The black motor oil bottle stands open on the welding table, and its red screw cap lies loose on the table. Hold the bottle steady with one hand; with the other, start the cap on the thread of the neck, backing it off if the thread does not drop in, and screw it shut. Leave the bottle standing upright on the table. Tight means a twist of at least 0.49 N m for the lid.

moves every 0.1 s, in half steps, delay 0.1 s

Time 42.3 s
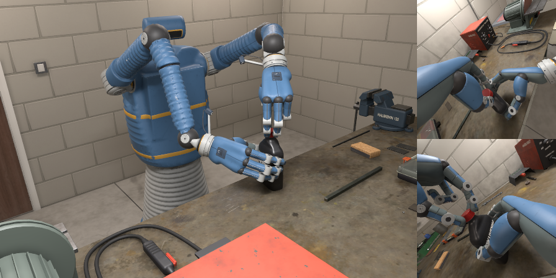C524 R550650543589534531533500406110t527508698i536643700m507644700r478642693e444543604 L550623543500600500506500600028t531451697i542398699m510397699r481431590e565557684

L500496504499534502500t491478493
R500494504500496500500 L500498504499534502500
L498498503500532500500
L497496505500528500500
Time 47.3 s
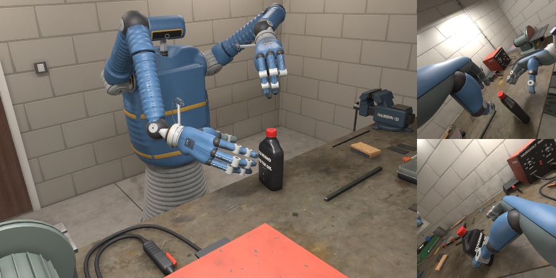C524 R523636534589535530532500405149t527487698i537662700m506662700r478664694e426530601 L553594569510591459507540591064t527470698i542380699m511380699r482435606e582535732

hold
hold
hold
hold
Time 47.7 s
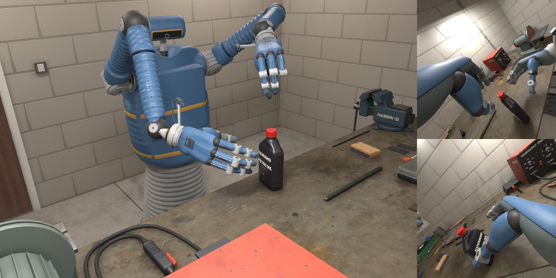C524 R523636534589535530532500405149t527487698i537662700m506662700r478664694e426530601 L553594569510591459507540591064t527470698i542380699m511380699r482435606e582535732

done
